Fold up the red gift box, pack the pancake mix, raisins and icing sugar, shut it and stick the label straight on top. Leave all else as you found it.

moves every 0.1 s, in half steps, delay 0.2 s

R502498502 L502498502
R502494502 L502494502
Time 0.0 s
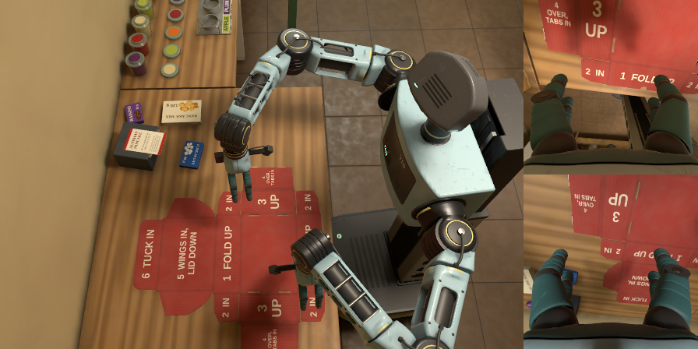C562 R481788406500600500513500401112t519434631i519566631m481566631r481434631e517744473 L524795338501600500486500599112t519566631i519434631m481434631r481566631e576751284

R502480502e500482498 L502480502e498482500
R502462502e500464498 L502462502e498462500
R502444502e500446498 L502442502e496446501
R503432504e500438498 L503432504e496438501
R503428504e500436498 L503428504e496436503
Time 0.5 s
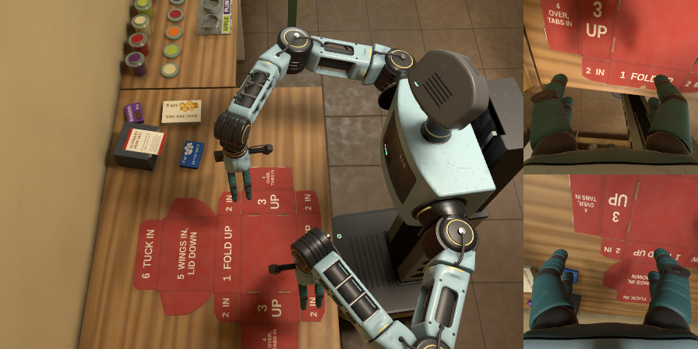C562 R481784406500600500514500401112t519434631i519566631m481566631r481434631e518739473 L524792338501600500486500599112t519566631i519434631m481434631r481566631e576746284

R502430502e500436498 L500432502e496436503
R502438502e500440498 L500438502e498438500
R502452502e500448498 L500452502e498444500
Re500466502 L502470502
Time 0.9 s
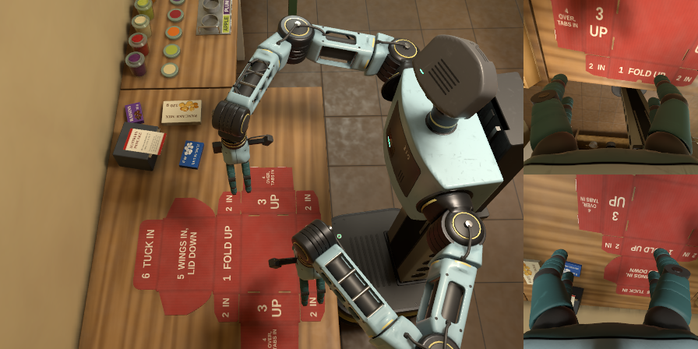C562 R481773406500600500514500401112t519434631i519566631m481566631r481434631e518729473 L524781338501600500486500599112t519566631i519434631m481434631r481566631e576736284

hold
hold
hold
hold
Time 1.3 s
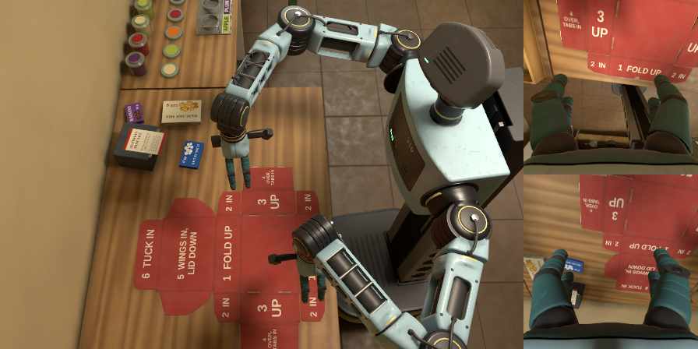C562 R481769406500600500514500401112t519434631i519566631m481566631r481434631e518724473 L524776338501600500486500599112t519566631i519434631m481434631r481566631e576731284

B500504497
B499515488
B498529477
B498541468
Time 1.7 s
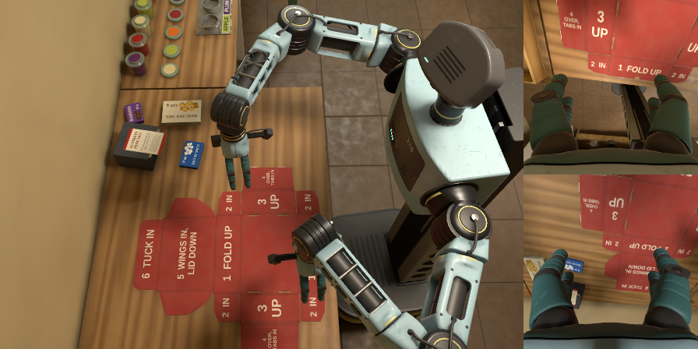C562 R481769407500600500512500401112t519434631i519566631m481566631r481434631e519724472 L523776338501600500487500599112t519566631i519434631m481434631r481566631e575731282

B498546465
B498544466
B498534474
R500500510 B499518485
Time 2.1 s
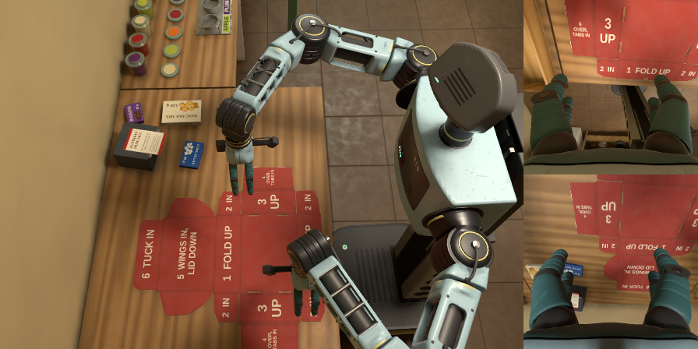C562 R485769401500600500504500400112t519434631i519566631m481566631r481434631e526724466 L520776329501600500496500600112t519566631i519434631m481434631r481566631e569731272

hold
hold
hold
hold
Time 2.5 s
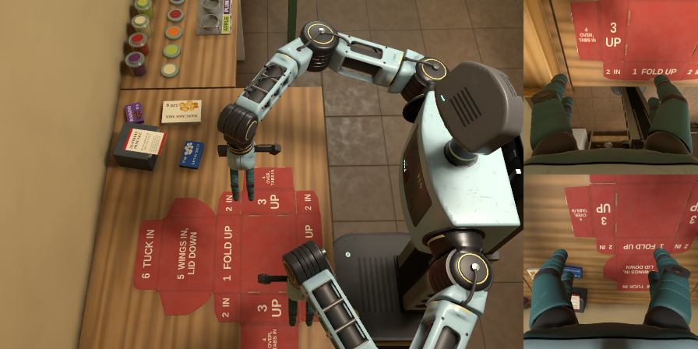C562 R485769400500600500500500400112t519434631i519566631m481566631r481434631e531724462 L518776327501600500500500600112t519566631i519434631m481434631r481566631e563731266

hold
hold
hold
hold
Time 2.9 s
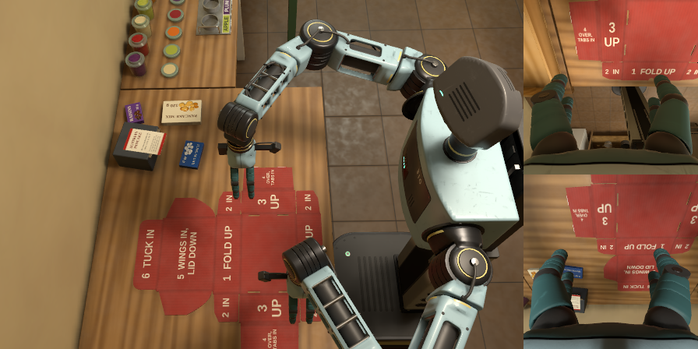C562 R486769399500600500500500400112t519434631i519566631m481566631r481434631e530724461 L519776326501600500499500600112t519566631i519434631m481434631r481566631e564731265

hold
hold
hold
hold
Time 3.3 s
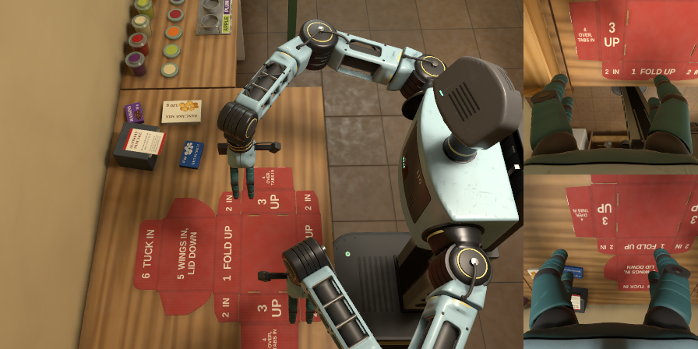C562 R485769400500600500500500400112t519434631i519566631m481566631r481434631e531724461 L519776327501600500500500600112t519566631i519434631m481434631r481566631e563731265

R500500502493498497500
R498502509478496492500e502530522
R490502520455492486500e506562546
R477504543434490482500e514592566
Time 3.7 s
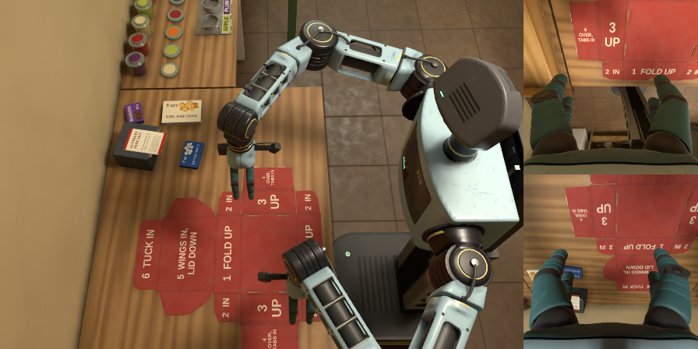C562 R485769399502600497501497400112t519434631i519566631m481566631r481434631e531725462 L519776326501600500500500600112t519566631i519434631m481434631r481566631e563731265

R463506576418494485500e530612582
R454508612413500494500e548614593
R451512643417508503500e562610592
R458514656431514511500e566590583
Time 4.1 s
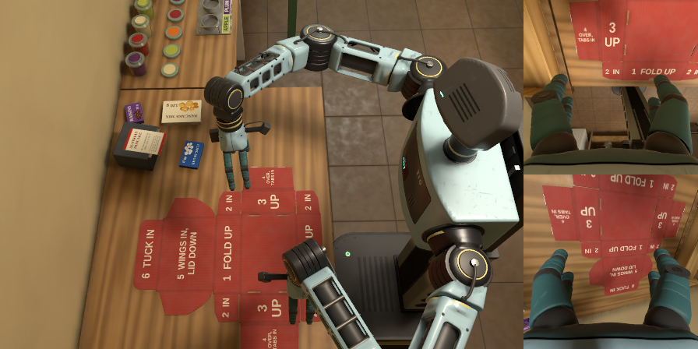C562 R480769407511590459503458409112t519434631i519566631m481566631r481434631e534741474 L518776326501600500500500600112t519566631i519434631m481434631r481566631e564731265

R470514642450516513500e561568564
R485510603470514512500e542544541
R494504556e524522520
Re509508506
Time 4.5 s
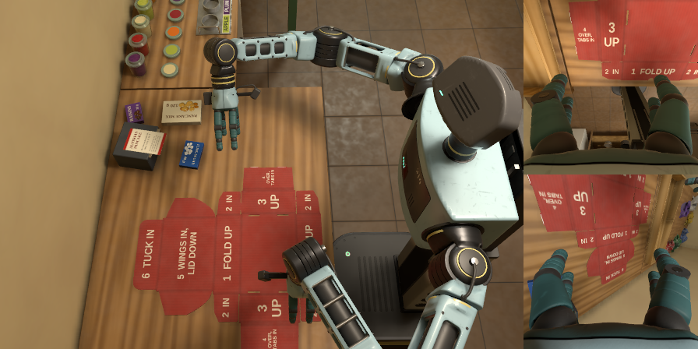C562 R474771427504573432500432426112t519434631i519566631m481566631r481434631e542752484 L519776327501600500500500600112t519566631i519434631m481434631r481566631e564731265

hold
hold
R502500500
hold
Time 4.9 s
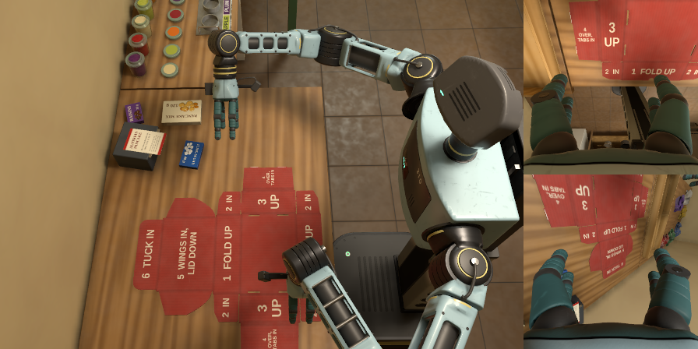C562 R474771432500571429500429429112t519434631i519566631m481566631r481434631e545754487 L519776327501600500499500600112t519566631i519434631m481434631r481566631e564731265

L503500504502500500500
L504502511507500497500
L509504527517502493500
L513504550530502486500
L518500574547502481500
L522492596562498474500
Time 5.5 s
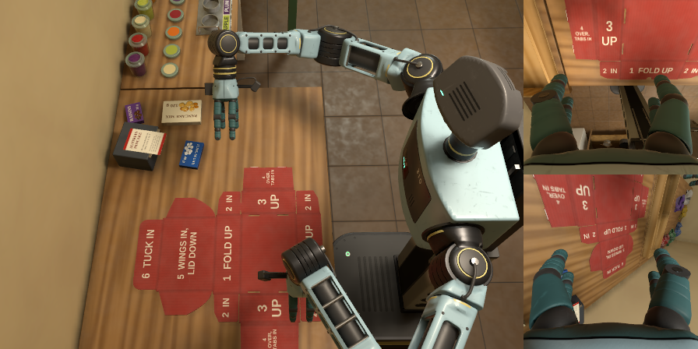C562 R474771432500571430500430429112t519434631i519566631m481566631r481434631e545754487 L519776329503600505500495600112t519566631i519434631m481434631r481566631e563732266

L521476612578494469500
L517452625589486465500
L502424630600476459500
L479394626610462455500e498528500
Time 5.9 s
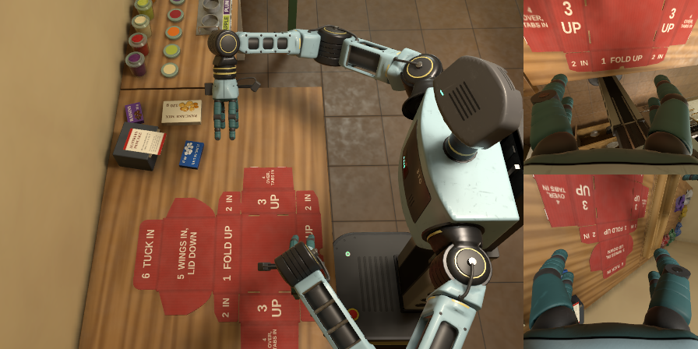C562 R474771432500571430500430429112t519434631i519566631m481566631r481434631e545754487 L522775345517591538496462593112t519566631i519434631m481434631r481566631e562735266

L445368608617448450500e502532500
L403348577620432445500e504532499
L356346535620416437500e506538499
L310364483615400428500e508538499
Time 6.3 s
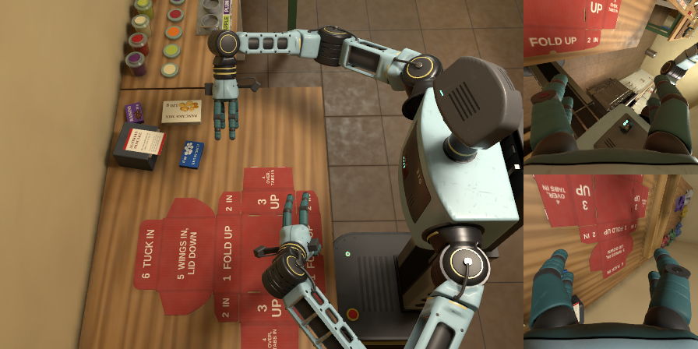C562 R474771432500571430500430429112t519434631i519566631m481566631r481434631e545754487 L519758366521549584466423554112t519566631i519434631m481434631r481566631e562739266

L271402427607388417500e508544500
L247450376597380407500e507546503
L241490345586380396500e494546511
L262510349577388390500e476544523
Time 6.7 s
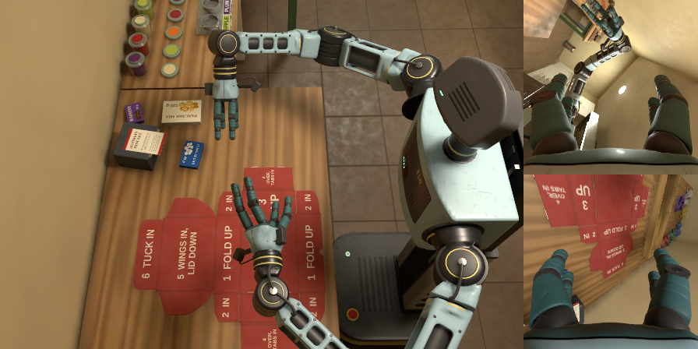C562 R474771432500571430500430429112t519434631i519566631m481566631r481434631e545754487 L488735364478490597428435476112t519566631i519434631m481434631r481566631e563745266

L303512384567406388500e454542539
L356514435558430387500e439536552
L412522488550458385500e432534562
L465532531543484384500e431530568
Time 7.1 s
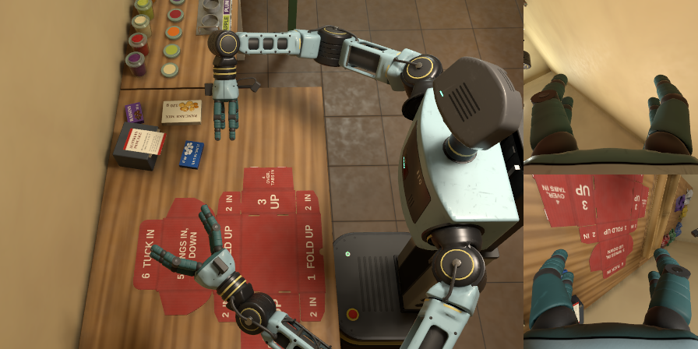C562 R474771432500571430500430429112t519434631i519566631m481566631r481434631e545754487 L449734341421486559440499420112t519566631i519434631m481434631r481566631e557750270

L513544559535506384500e437522567
L551562564526522387500e448514559
L576582547514532392500e462508546
L590602516505536395500e475506531
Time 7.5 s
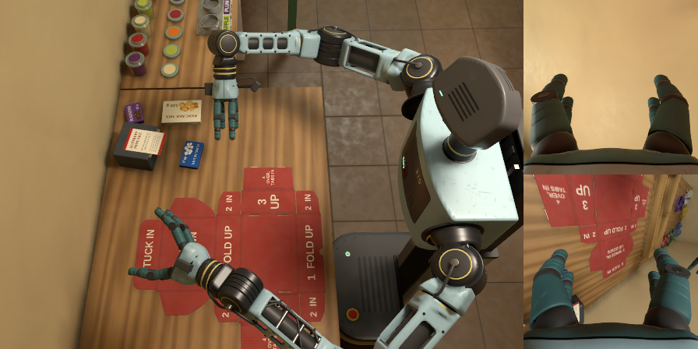C562 R474771432500571430500430429112t519434631i519566631m481566631r481434631e545754487 L442741344419526553465550421112t519566631i519434631m481434631r481566631e548755280

L596610482496538403500e485498517
L598606457494536412500e493494505
L593590444494534422500e496492501
L587570441496530434500e498492498
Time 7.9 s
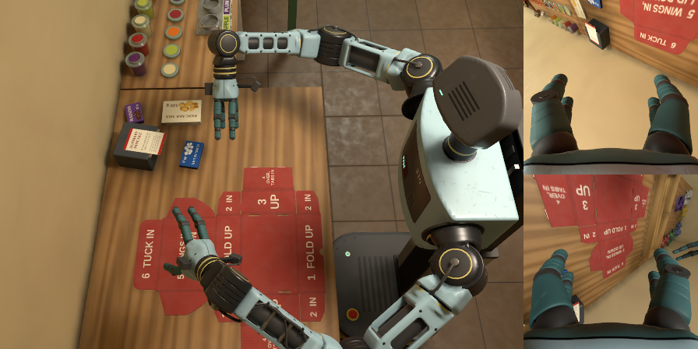C562 R474771432500571430500430429112t519434631i519566631m481566631r481434631e545754487 L454756348450557565482567428112t519566631i519434631m481434631r481566631e546755283

L574550448498526447500e500492498
L559532458501520461500
L541518470499514474500
L525510481499508484500
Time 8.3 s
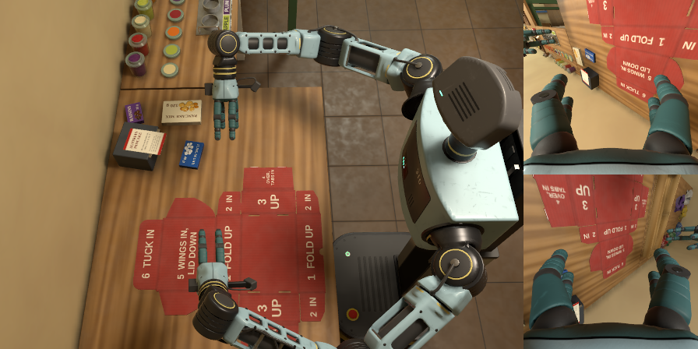C562 R474771432500571430500430429112t519434631i519566631m481566631r481434631e545754487 L470769339490570570497571429112t519566631i519434631m481434631r481566631e546755282

hold
hold
hold
hold
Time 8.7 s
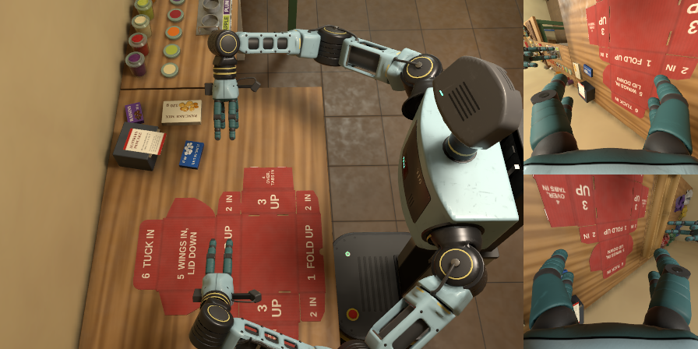C562 R474771432500571430500430429112t519434631i519566631m481566631r481434631e545754487 L474771336500571571500571429112t519566631i519434631m481434631r481566631e546754282

hold
hold
L504498501
hold
hold
L504498499
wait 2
R519528472516500501500 L523536504478500502500
R536560444535500502500 L543572510458500502500
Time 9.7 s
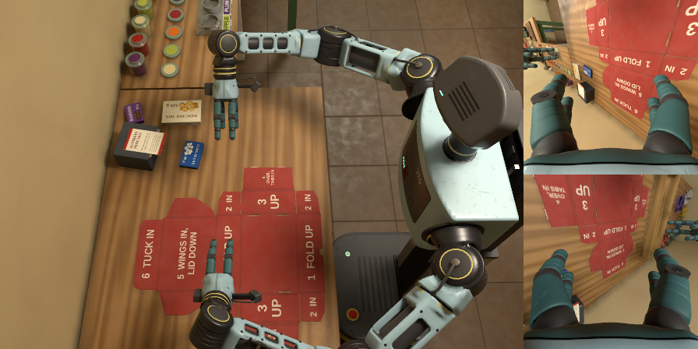C562 R474771432500571430500430429112t519434631i519566631m481566631r481434631e545754487 L474771336500571571501571429112t519566631i519434631m481434631r481566631e546754282

R552584421551498501500 L562602515439500501500
R559592414557498502500 L568612516433500500500
R559594412559498501500 L568616516431500501500
R559598412559500501500 L566616518429500501500
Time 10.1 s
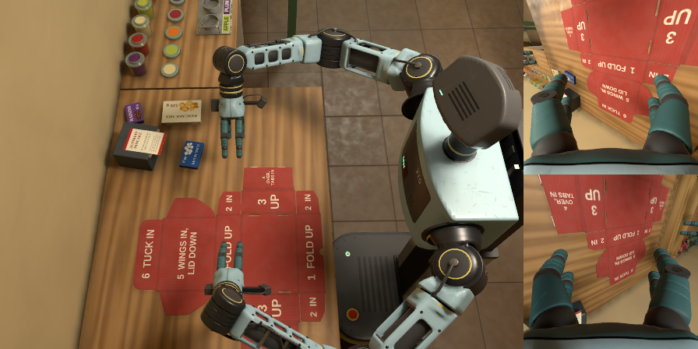C562 R480783422500585447500447415112t519434631i519566631m481566631r481434631e545756486 L482785338500587549500549413112t519566631i519434631m481434631r481566631e549756279

R557598412557500500500 L567618520429498501500
R559598412557500500500 L567618520433498502500e481520530
R559598412553500500500e455512411 L568618518451500501500
R559598412549500501500e462518405 L566612514
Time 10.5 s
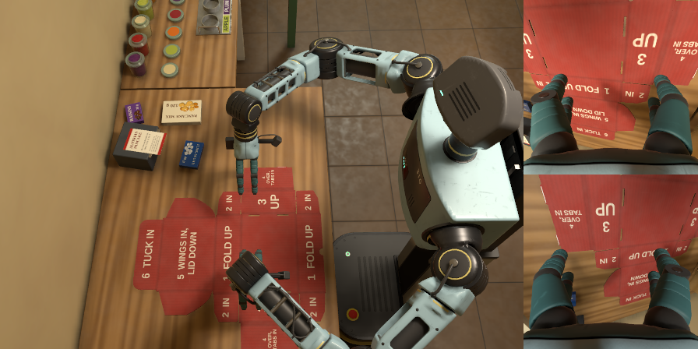C562 R489799409501597477501477403112t519434631i519566631m481566631r481434631e540759477 L492805340500599512501512401112t519566631i519434631m481434631r481566631e548759282

R557598414535500502500 L548582507
R556596420 L529548503
R542584443 L512532500
R525570471 L505534503
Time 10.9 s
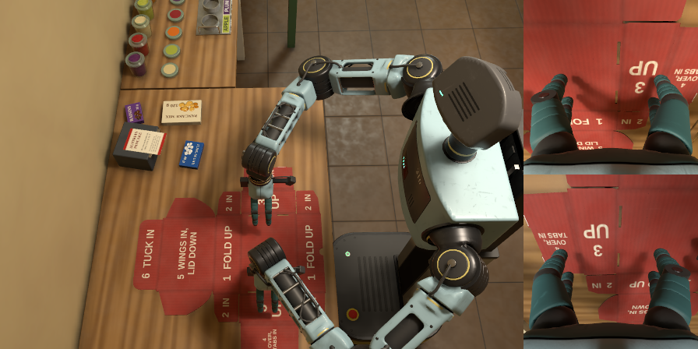C562 R498815395500600500501500400112t519434631i519566631m481566631r481434631e535763463 L500820341500600500501500400112t519566631i519434631m481434631r481566631e549763283

R511552492 L503538504
R504542499 L500538502
R502532502 L502532502
R501528506 L503526504
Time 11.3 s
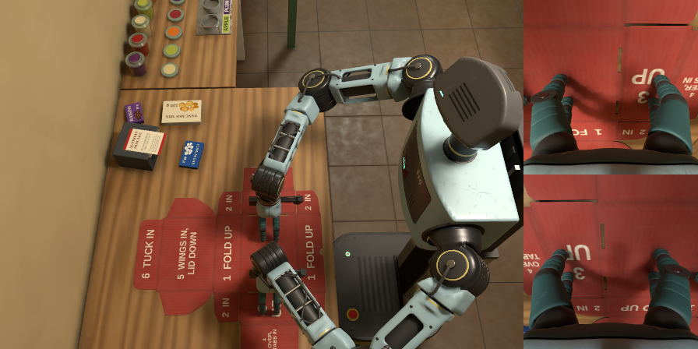C562 R501825392500600500501500400112t519434631i519566631m481566631r481434631e536767459 L501825342500600500501500400112t519566631i519434631m481434631r481566631e550765283

R501528526 L500524524
R499528551 L499524549
R499528573 L499524571
R498528590i500497501 L498524588t500496502r500496502
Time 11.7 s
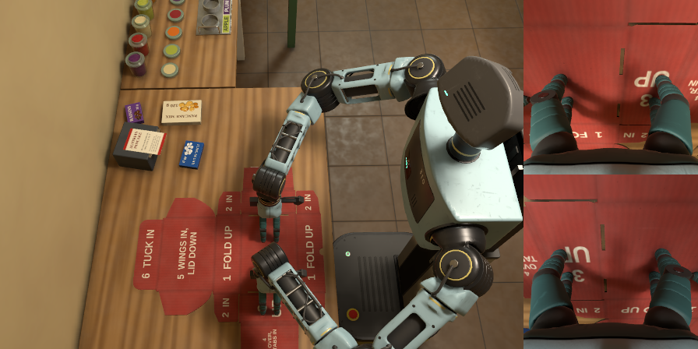C562 R501825393499600501501501400112t518435631i519568630m481568630r481435631e537767461 L501826343499600502501502400112t518569630i519435631m481435632r481569630e549766285

R496528598i500496502m500497502 L497524594t500495502
R495524594m500496502 L496520590t500494502i500497499m500497499r500494502
R495504570i500495503m500495502 L496500566t500493503m500496499r500493503
R496480545t500502500i500492502m500492502r500502500 L498476541496500501500t500491502i500501500m500501499r500491502
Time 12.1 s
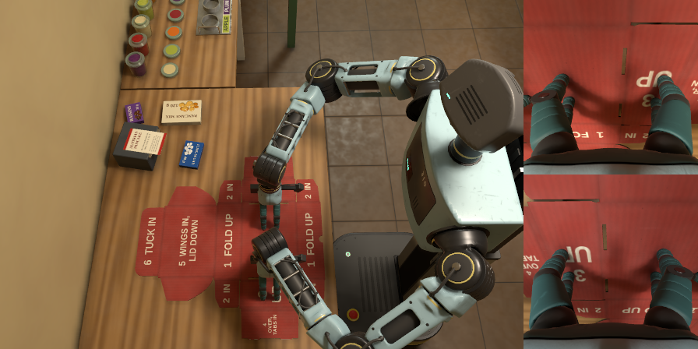C562 R501825403499600501501501400112t519435631i519569630m481569630r481435632e539767468 L501826354500600502501502400112t518570630i519436632m481436632r481570630e546768291

R495448525492500500500t500509503i500482506m500482506r500515504 L495444517500500500500t500487505i500515504m500515504r500481506
R491420516486500501500t500521504i500466506m500466506r500532505e504466532 L491414498511500502500t500479505i500533505m500533505r500467506
R477404521470500502500t500529503i500455502m500456502r500544501 L477404476529500501500t500472503i500545501m500545501r500456501
R461410532453498501500t500520501i500468499m500468499r500531499 L459410457547500501500t500481501i500532499m500532499r500469499
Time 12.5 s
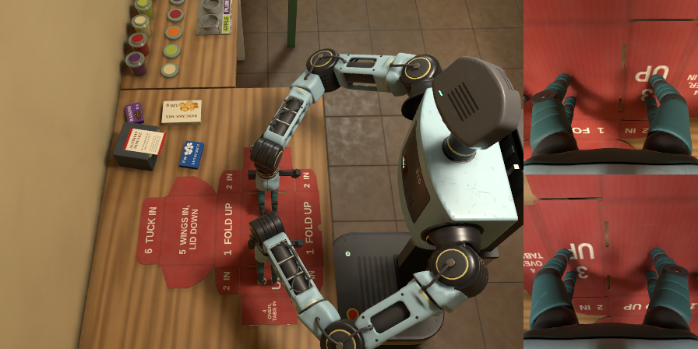C562 R499820412500600497500497400092t519445634i519553635m481552635r481448635e542764477 L499820361500600503500503400091t518555634i519448635m481448635r481552635e542767295

R438426548441498499500t500489496i500519494m500519494r500482495 L436428443559500499500t500511495i500483495m500483495r500518494
R422440559435500500500t500483496i500528495m500528495r500472496 L422440433565500500500t500504496i500484496m500484496r500516496
R415448567433500500500t500487496i500524496m500524496r500475496 L418450430565500500500t500510496i500477496m500477496r500522496
R415452569433502502500t500499498i500506497m500506497r500495497 L417454426565500500500t500502499i500493498m500493498r500506498
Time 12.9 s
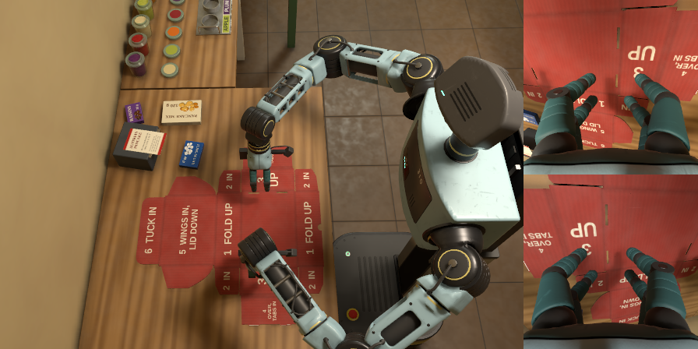C562 R491807417501595470501470405078t519450633i519544634m481544634r481457634e547760485 L491807354500595530501530405071t518547633i519460633m481460634r481541633e547764286

R418454570433502502500t500503500i500499499m500499499r500501499 L419456424567500502500t500501499r500503499
R423460567437502502500t500505500i500497499m500497499r500504499 L423460425564500502500
R444472549454500503500t500501500i500499500m500499500r500501500 L445472445547500501500
Rt500508501i500489501m500489501r500512501
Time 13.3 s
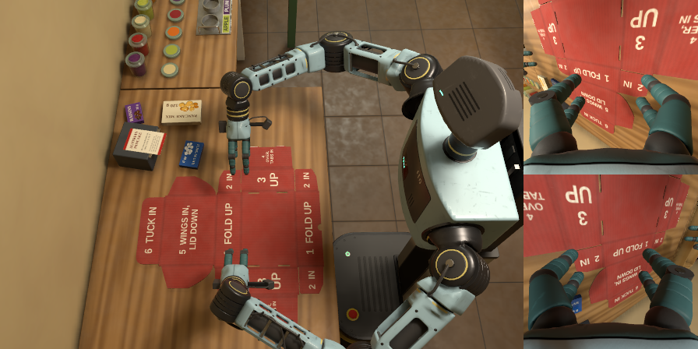C562 R477799427501578438500438422084t519450631i519550631m481550631r481451631e549761487 L478799342500578562501562422078t518547631i519453631m481453631r481547631e550764283

Rt500501500i500499500m500499500r500502500 L492494489
Rt500508500i500487500m500487500r500513500 L502496498502500502500
Rt500499499i500503499m500503499r500496499
hold
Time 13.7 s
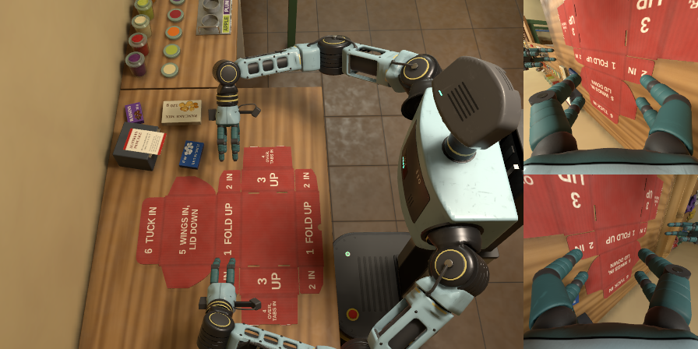C562 R473797430501570429501429430073t519455632i519544632m481544632r481458632e548762486 L474797338500570571500571430078t518547631i519453631m481453632r481547631e549764284

Rt500496500
Rt500498500i500503500m500503500
R502504500 L502504502
R501530496 L503532506
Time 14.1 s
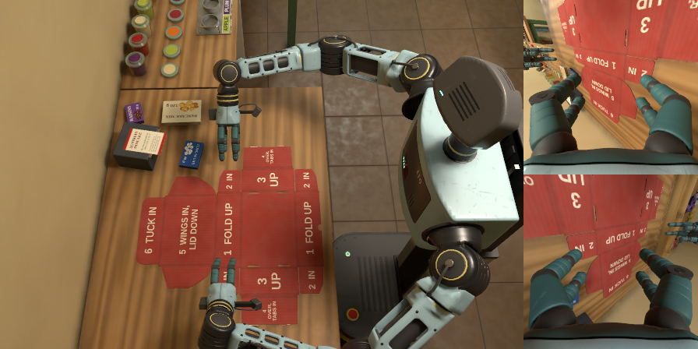C562 R473797430500571429501429429078t519453631i519547631m481547631r481454631e548762486 L474797338499570571500571430078t518547631i519453631m481453632r481547631e549764284

R499562492 L502564510
R496588491500500498500 L499588514
R496596491 L497596515500498498500e493526528
R499584492 L500584510e494520521
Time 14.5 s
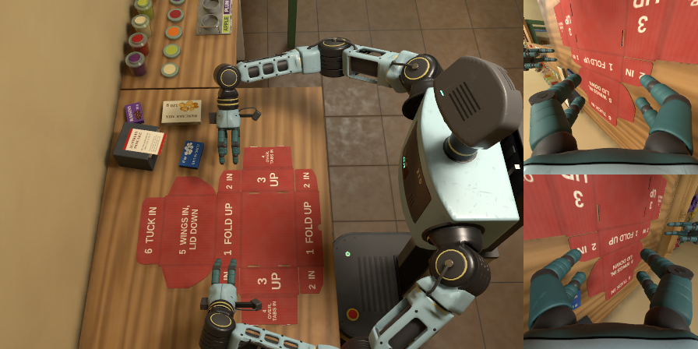C562 R473805429501571429501429429078t519453631i519547631m481547631r481453631e548765484 L473805340500570571500571430078t518547631i519453631m481453632r481547631e549767286

R501564494 L501564506498498500500
R504544497 L505542503
R504528497 L504528501
L502516502
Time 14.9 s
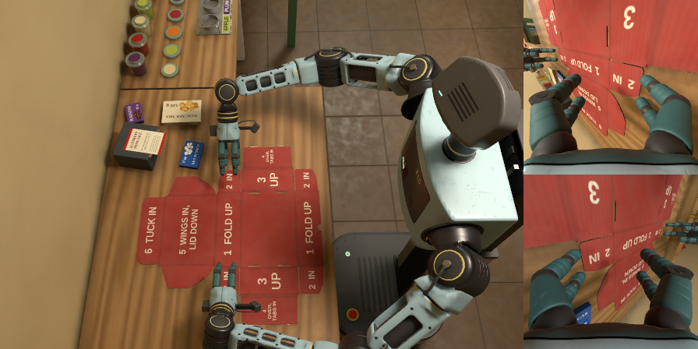C562 R472817428501570429501429430078t519453631i519547631m481547631r481453631e547769480 L473817341500571571501571429078t518547631i519453631m481453632r481547631e549770288

hold
R502508498
Rt500497500r500497500
Rt500496500 Lt500502501r500502500
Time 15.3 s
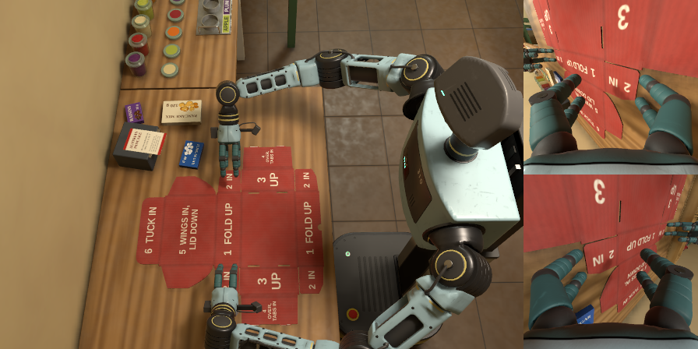C562 R472818428501571430501430429076t518455631i519547631m481547631r481455631e547769480 L473818341499571570501570429076t518545631i519453631m481453632r481545631e549770289

Rr500496501 Lr500503500
R501506496t500495500 L501502504t500503501
R501502494r500495500 L501500506t500504500r500504500
R502502489t500494500r500494500 L502500510
R503502483e498498498 L501500516t500504499
R502504479t500495500r500495500 L502502520
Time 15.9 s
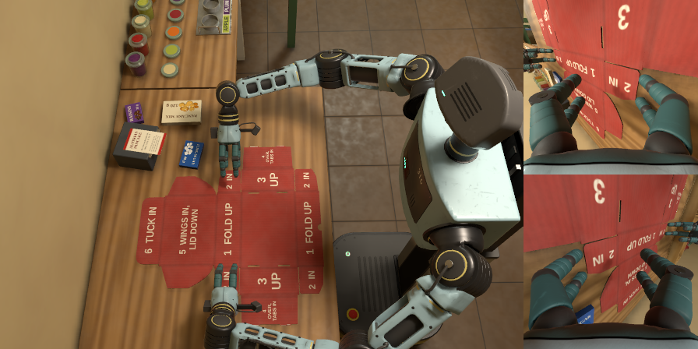C562 R472818428501571430501430429077t519454631i519547631m481547631r481454631e547769479 L473818341499572570501570428077t519546632i519453631m481453632r481547631e548770289

R501506475498500500500 L500502522t500499500i500504500m500503500r500496500
R502498479494500499500r500496500 L501494518506500501500t500494500i500510500m500510500r500489500
R503484485486500501500 L502480512514500499500t500493500
R502470489480500500500t500499500i500498500m500499500r500499500 L501466508520500500500t500495500i500505500m500506500r500492500
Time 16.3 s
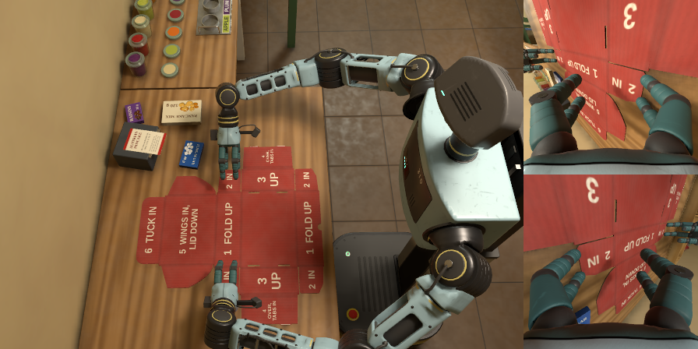C562 R472817425501572430500430428080t519451631i519547631m481547631r481452631e546768479 L473818344499571570501570429074t519546631i519456632m481456632r481546631e548771290

R502460491474500501500t500508500i500491500m500491500r500511500 L502454510524500500500t500497500i500499500m500499500r500494500
R504448487467500500500t500511501i500490500m500490500r500514501 L503448516531502500500t500499500i500497500m500497500r500496500
R506440479462500501500r500515501 L504440524537502501500i500496500m500496500r500497501
R505438462455500500500t500512501r500515501 L505440536545502500500t500498501i500496500m500496500r500497501
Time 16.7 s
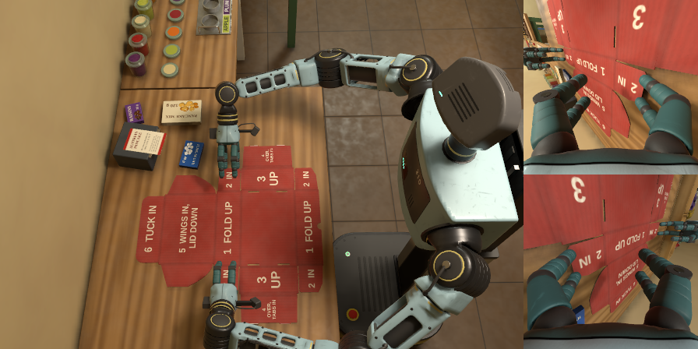C562 R472812425501564423500423436077t519448630i519541631m481541631r481448630e547769480 L473812344499564577501577436071t519547630i519460632m481460632r481547631e549771289

R503444449451500501500t500513501i500496500m500496500r500517501 L505444548549500499500
R504462432453498499500t500513501i500496500m500496500r500517501 L504462562547502499500t500496501i500497500m500497500r500495501
R503486420459498499500i500496500m500495500r500512501 L504484575540502499500r500497501
R501504420467500498500t500496500i500501500m500501500r500500501 L503506583532500498500
